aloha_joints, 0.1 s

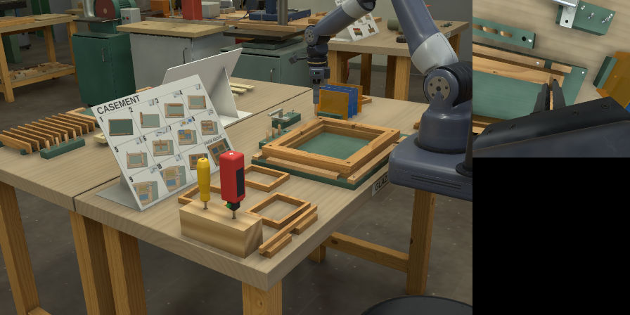R joints 15 42 80 0 58 136, 537 -123 129, 0 1 -100, 49 -87 0, 8. Torso joints 571. Base. Camera -321 1456 642, 57 -73 -38, -80 -60 -4
[0.255, 0.737, 1.392, 0.008, 1.011, 2.370, 0.08, 0.571, 0.000, 0.000, 0.000]

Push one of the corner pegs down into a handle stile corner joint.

[0.284, 0.736, 1.424, 0.005, 0.980, 2.343, 0.00, 0.571, 0.000, 0.000, 0.000]
